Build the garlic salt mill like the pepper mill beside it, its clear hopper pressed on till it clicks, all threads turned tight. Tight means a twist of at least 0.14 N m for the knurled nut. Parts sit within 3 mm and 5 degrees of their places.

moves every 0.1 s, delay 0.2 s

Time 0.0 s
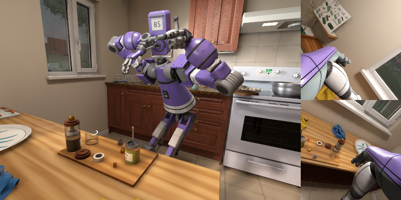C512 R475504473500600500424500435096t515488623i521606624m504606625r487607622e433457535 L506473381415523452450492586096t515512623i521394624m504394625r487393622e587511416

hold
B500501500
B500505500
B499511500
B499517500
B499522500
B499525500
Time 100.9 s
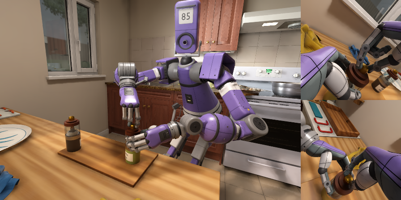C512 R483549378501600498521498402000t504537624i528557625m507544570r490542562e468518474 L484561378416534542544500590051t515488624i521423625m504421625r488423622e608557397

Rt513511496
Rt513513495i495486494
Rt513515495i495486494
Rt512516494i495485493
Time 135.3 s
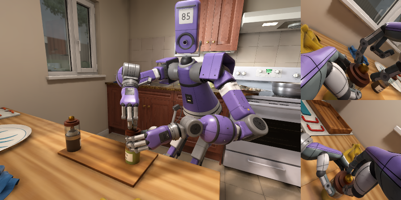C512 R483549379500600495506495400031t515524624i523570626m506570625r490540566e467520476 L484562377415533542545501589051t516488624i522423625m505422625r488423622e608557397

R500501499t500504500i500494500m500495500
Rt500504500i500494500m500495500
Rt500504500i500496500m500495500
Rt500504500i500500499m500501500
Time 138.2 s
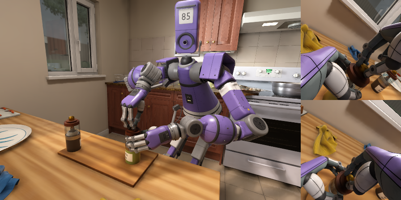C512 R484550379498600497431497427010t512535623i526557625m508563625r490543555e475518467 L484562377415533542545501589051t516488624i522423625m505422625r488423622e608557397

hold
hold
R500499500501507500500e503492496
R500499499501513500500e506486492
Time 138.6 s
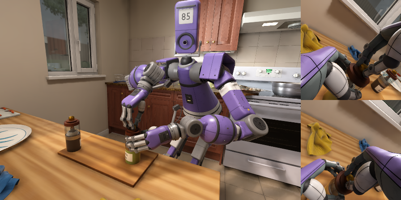C512 R484550379497600497427496432011t513534623i526558625m508562625r490543555e475517466 L484562378415533542545501589051t516488624i522423625m505422625r488423622e608557397

R500500499500515500500e507484490
R500499500500514500500t517534482i495481492e508486490
R499499500500510501500
hold
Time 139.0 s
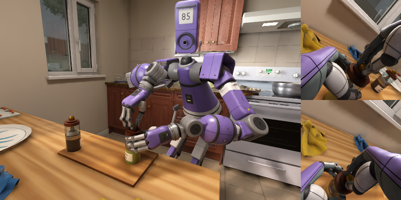C512 R484550379497600498418497443011t513534623i526558625m508562625r490543555e477513464 L484562378416533542545501589051t516488624i522423625m505422625r488423622e608557397

R500499499500501500500i492481491m497479488
hold
Rt513527488i492484493m499485492
Rt504509497i497494498m505501501e500495499
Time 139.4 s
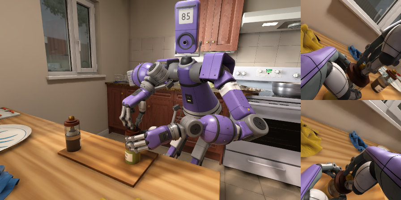C512 R484550379497600498414496450010t515534624i528557625m506561625r490543555e479511462 L484562378416533542545501589051t516488624i522423625m505421625r488423622e608557397

Rt498499500i501498499m505510505
Rt498497500i500497499m503511505e500493499 Li498524494r501506499
Rt498498500i500497499m502512505
Rt499498500i499499499m502511504e500493499
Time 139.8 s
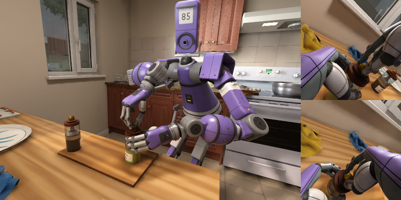C512 R484549379496600498413496450009t516533624i530562626m506553621r490543555e478509462 L484562377415533542545501589051t516487624i522422625m505421625r488423622e608557397

Rt500495500i499505499m502510501r500499502
Rt500491500i497511499m501511500r500499505e499493500
R500501500500498500500t500493501i498509500m499508500r500498508
R499501500500490500500i496505501m498502500r500498506
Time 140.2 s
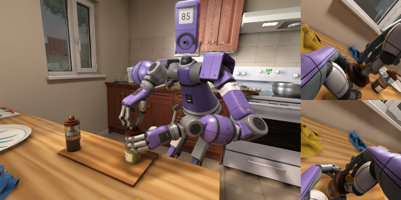C512 R484549379496600498413496450018t515530624i529562625m508566626r490543556e478507462 L484562377415533542545501589051t516487624i521422625m505421625r489423622e608557397

R499501500500481500500i497500501m499497500r500499505e484498514
R499500500500476499500m499497500r500500503
R499500500500474499500
R499500499500473500500i499500500
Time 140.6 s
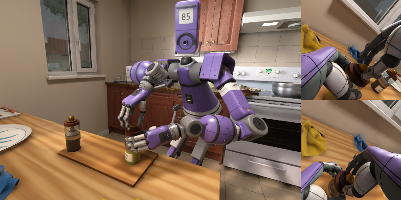C512 R484549379496600498422496438033t515523625i525571626m507572625r490540563e474506465 L484562377415533542545501589051t516487624i521422625m505421625r489423622e608557397

R499500499500473500500r500500501
R499500499500473499500
R499500500500474499500e490501513
R499500500499475500500
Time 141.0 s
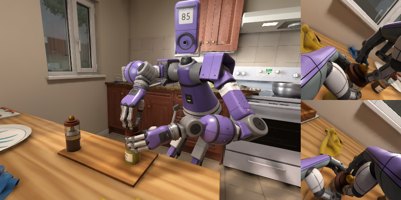C512 R484549379498600497457496410032t515523625i524570626m506570625r490541566e467507473 L484562377415533542545502590051t516487624i521422625m505421625r489423622e608557397

R499500499499478500500
R499501499500486500500
hold
hold
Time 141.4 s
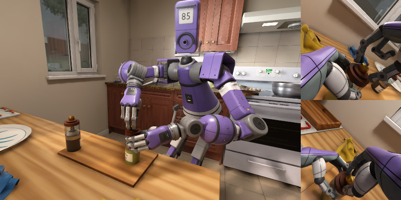C512 R484549378500600495491495401032t515523625i524570626m506570625r490540566e464508477 L484562377415533542545502590051t516487624i521422625m505421625r489423622e608557398

hold
R499501500t500506500i500494500m500495500
R499502500
Rt500506500i500494500m500495500
Rt500506500i500494500m500495500
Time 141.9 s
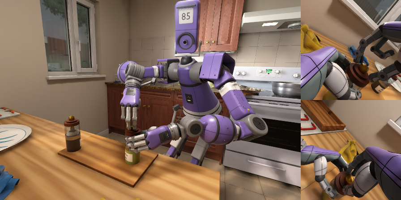C512 R484549379500600496493496400027t515526625i524567626m506568626r490540566e464508477 L484562377415533542545502590051t516487624i521422625m505421625r489423622e608557398

Rt500505500i500494500m500495500
Rt500505500i500499500m500494500
Rt500502499i500496499m500498499
Rt502516494i498490496m500493496r500500499
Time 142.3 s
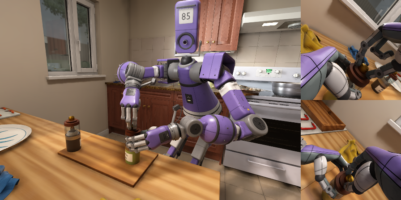C512 R484549379500600496493496400016t515532625i524562626m506563626r490540566e464508477 L484562377415533542545502590051t516487624i521422625m505421625r489423622e608557398

Rt503528488i497483494m499487493r500500497
hold
Rt503525490r500500497
Rr500500497
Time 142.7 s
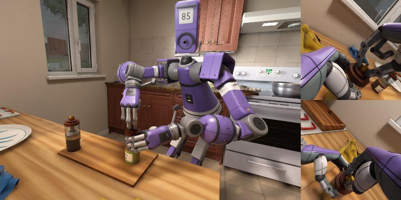C512 R484550379500600496493496400012t515534624i524561626m505562625r490541564e464508477 L484562377415533542545502590051t516487624i521422625m505421625r489423622e608557398

hold
R499499500r500500497
hold
Rr500501497
Rt504528488i497483494m501486494r500501497
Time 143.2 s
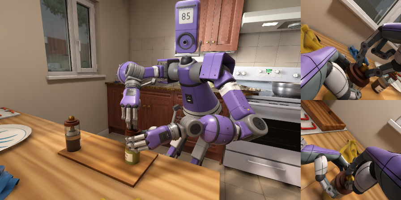C512 R484550379500600496493496400012t515534624i524561626m505562625r490541560e464508477 L484562377415533542545502589051t516487624i521422625m505421625r489423622e608557398

Rt504530487i497482493m500485493
R499499499500503500500t505534483i496480491m500483491r500501498
R499499499500510500500
R500499499500515500500r500501499
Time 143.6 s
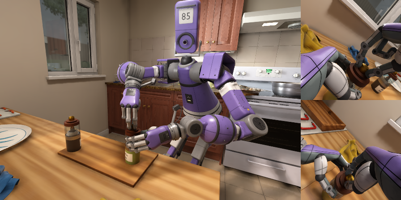C512 R484550379500600496491496401011t515534624i524560626m505562625r490542557e464508477 L484562377415533542545502590051t516487624i521422625m505421625r489423622e608557398

R499499500500517500500
R499499500500517500500e504493493
R498499500500517501500
R498499500500517501500t511534483i497481492m499481490
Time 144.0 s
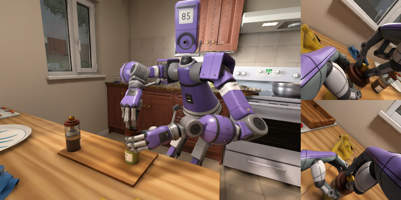C512 R484550379500600496471496404011t510535624i523560625m506563625r490543556e465508475 L484562377415533542545501589051t516487624i521422625m505421625r489423622e608557397

R499499500501517500500
R498499500501518500500t514534483 L501508500
R498499500500518501500
R498499500500514501500
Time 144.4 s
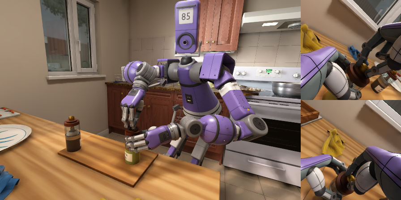C512 R484550378499600497448496414011t507535623i523559625m506563625r490543556e468506472 L484562378415533542545502589051t516487624i522422625m505421625r489423622e608557397

Rt515535483i498484493m499480490
hold
Rt517535482
hold
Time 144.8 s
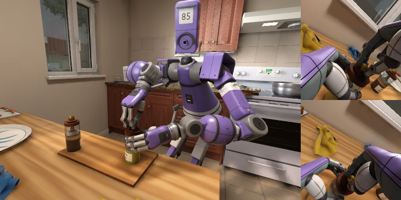C512 R484550378498600497436496423011t509535623i524557625m508564625r490543556e471506469 L484562378415533542545502589051t516487624i522422625m505421625r489423622e608557397

R498499501500504500500t517535482m497479489
R498499500500508500500
R499499500501511500500
R499498500500512500500t517534482i495483492m501482491
R498498499500510501500
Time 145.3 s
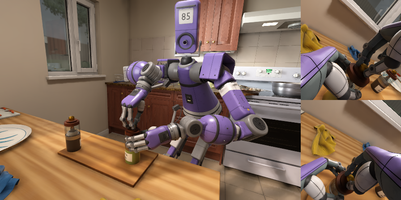C512 R484550378498600497431496428009t510536623i525558625m503561625r490543556e472506467 L484562378415533542545502589051t516487624i522422625m505421625r489423622e608557397

hold
hold
R498498500500502500500
Rt519534482i495482492
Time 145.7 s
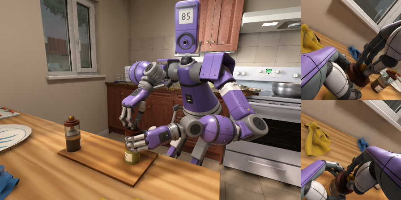C512 R484550378497600497424496435009t510536623i525558625m503561625r490543556e474506466 L484562378415533542545501589051t516487624i522422625m505421625r489423622e608557397

hold
R500500500500500500500 L500500500500500500500
hold
hold
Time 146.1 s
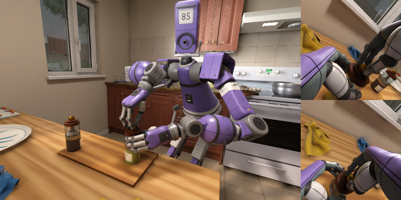C512 R484550378497600497424496435010t510536623i523559625m503561625r490543556e474506466 L484562378415533542545501589051t516487624i522422625m505421625r489423622e608557397

L500502499t499461489i499523494r499506499
R500500500500500500500 L500500500500500500500
hold
hold
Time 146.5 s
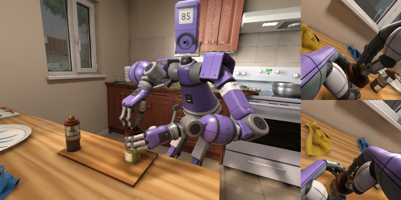C512 R484550378498600497425496434010t514535624i522560625m503561625r490543556e474506466 L484562378416532543546501589051t514487624i521422625m504421626r488422622e608556396

hold
Lt501461489
R500500500500500500500 L500500500500500500500
hold
Rt512534482
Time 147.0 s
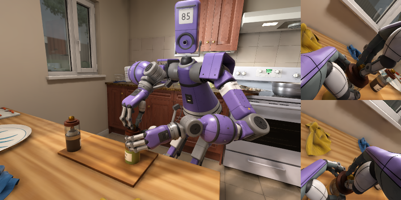C512 R484550378498600497425497434010t515535624i522560625m503561625r490543556e474506466 L484561378416533544547501588051t513487624i521422625m504421626r487422622e608556396

hold
Rt508522491i499488495m502489495 L500502500t501476496i500514498m501508499r500504499
R498499500500503500500t501504499i500498499m501498499 L501506499499497500500t500496500i500502500m500501500r500501500
R498498500500504501500t500499500i500501500m500501500 L502509499499497499500t500501500i500499500m500499500r500499500
R498498500t500498500i499501500m499501500 L502508499t498501500i499499500m500498500r500498500
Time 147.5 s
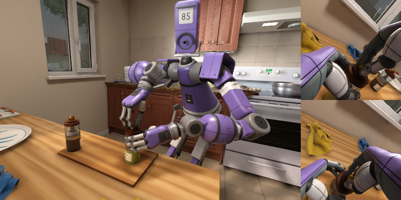C512 R484550378498600497425497434010t516535624i523560625m503561625r490543556e474506466 L484562378416533544547501588051t514487624i521422626m505421626r487422622e608556396

Rt501498500i499502500m499501500 Lt497501500i499499500m500498500r500497500
Rt501499500i499502500m500502500 L500502500500499500500t498502500i499498500m500497500r500497500
R500496500t500492500i499507500m501507500r500499503 Lt499506500i500493500m500493500r500493500
R501489500t500485500i500514499m502513500r500498506 Lt501510499i500487499m500489499r500489500
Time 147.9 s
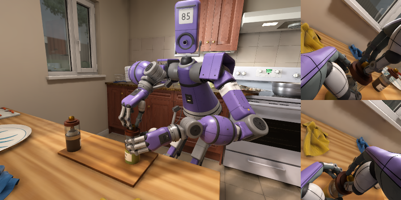C512 R484549378497600498423496436016t515532624i522563626m502563625r490543556e474506465 L484564377416534542545501589056t514490624i521419626m505419626r487420622e608557397

R502480502499500499500t500482500i501517499m502516500r500497507 Lt501513500i500484499m499485499r500485500
R506471507497500496500t500488500i502511500m503511500r500499506 Lt501514500i500485500m499483500r501483500
R510468514494500493500t500495500m502504500r500500504 L502499499t501513499i500490500m500486500r501485500
R516472520490499490500i501500500r500500503e480496521 L507498496i500493499
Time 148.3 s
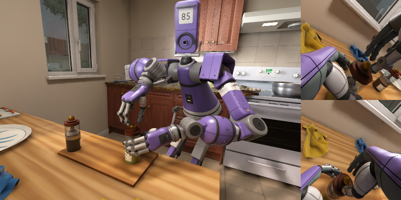C512 R484544379497600497423496436041t515519624i522575625m504575625r490541561e474504466 L484564377416534542545501590077t514499624i521407625m504408625r487409622e608558398

R518479523489499488500i500499500r500500502 L515496493
R519483524489500487500 L524493489m500499500
R517487522490500489500 L530490486
R513490516492500492500 L532486484
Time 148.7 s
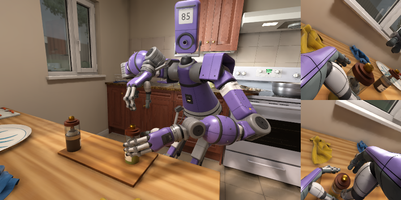C512 R492531387513597481423498436050t515514624i524580625m506579625r490540566e464503476 L489563375416534542545501590096t515512623i521395624m504394625r488394622e614553396

R508494510495500494500 L530482485
R503497504 L526478487
L522478489
L517482492
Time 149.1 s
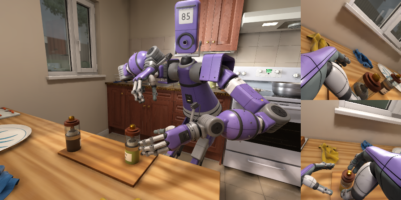C512 R497527393524593471423499436050t515514624i523579625m506579625r490540566e461506481 L502556369416534542544501590096t515512623i521395624m504394625r488394622e627538390

L511488495
L505494498
hold
hold
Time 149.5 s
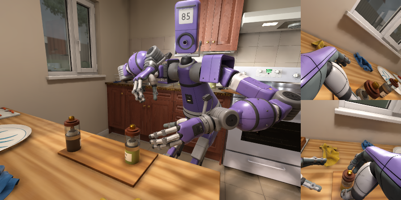C512 R497527393524593471423500436050t515514624i523579625m506579625r490540566e461506481 L509549365416534542544501590096t515512623i521395624m504394625r488394622e632527388

hold
hold
R501500501
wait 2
R500501500
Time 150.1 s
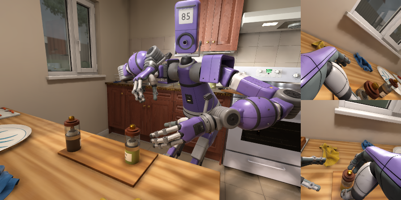C512 R497527393524593471423500436050t515514624i523579625m506579625r490540566e461506481 L509549365416534542545501590096t515512623i521395624m504394625r488394622e632527388

hold
hold
hold
hold
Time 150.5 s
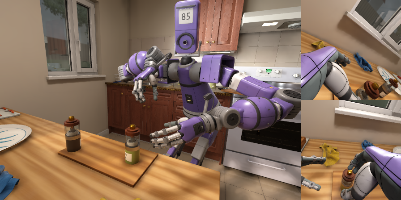C512 R497527393524593471423500436050t515514624i523579625m506579625r490540566e461506481 L509549365416534542545501590096t515512623i521395624m504394625r488394622e632527388

hold
hold
hold
hold
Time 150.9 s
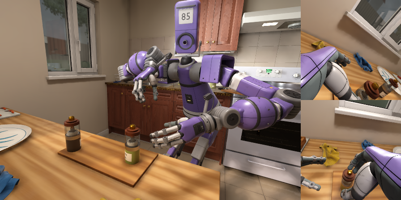C512 R497527393524593471423500436050t515514624i523579625m506579625r490540566e461506481 L509549365416534542545501590096t515512623i521395624m504394625r488394622e632527388

hold
hold
hold
hold
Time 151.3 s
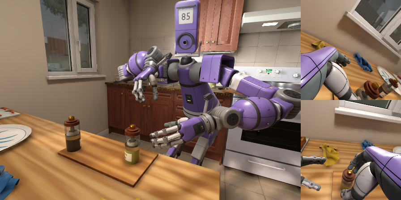C512 R497527393524593471423500436050t515514624i523579625m506579625r490540566e461506481 L509549365416534542545501590096t515512623i521395624m504394625r488394622e632527388

done
